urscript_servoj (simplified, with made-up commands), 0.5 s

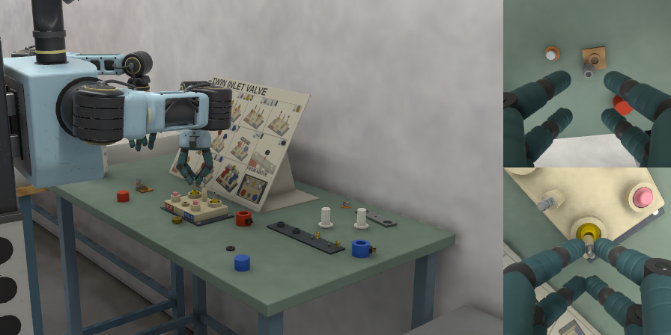R joints 85 -10 -92 65 -93 87 105, 433 127 846, -2 -1 -100, -87 49 2, 5, tips 19 -8 131, 19 12 132, -19 5 131, -19 -8 131. L joints 105 85 -102 129 -87 92 -47, 362 321 908, 0 0 -100, 0 -100 0, 26, tips 19 21 131, 19 -21 131, -19 -21 131, -19 21 131. Torso joints 624. Base. Camera -313 -1437 1354, 49 83 -27, 86 -51 -1
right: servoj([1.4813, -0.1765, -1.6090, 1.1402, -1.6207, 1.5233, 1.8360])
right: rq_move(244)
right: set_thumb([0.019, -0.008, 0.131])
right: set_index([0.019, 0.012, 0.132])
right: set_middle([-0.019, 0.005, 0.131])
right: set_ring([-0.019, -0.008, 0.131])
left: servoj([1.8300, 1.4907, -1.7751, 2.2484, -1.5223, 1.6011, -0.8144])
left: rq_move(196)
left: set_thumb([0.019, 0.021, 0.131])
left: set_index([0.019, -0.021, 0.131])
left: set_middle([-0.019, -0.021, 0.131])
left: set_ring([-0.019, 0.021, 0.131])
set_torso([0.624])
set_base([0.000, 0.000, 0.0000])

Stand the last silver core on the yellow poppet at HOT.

right: servoj([1.4691, -0.1803, -1.6066, 1.1171, -1.6097, 1.5246, 1.8155])
right: rq_move(255)
right: set_thumb([0.019, -0.003, 0.129])
right: set_index([0.019, 0.004, 0.129])
right: set_middle([-0.019, -0.002, 0.129])
right: set_ring([-0.019, -0.002, 0.129])
set_base([0.000, 0.000, 0.0002])
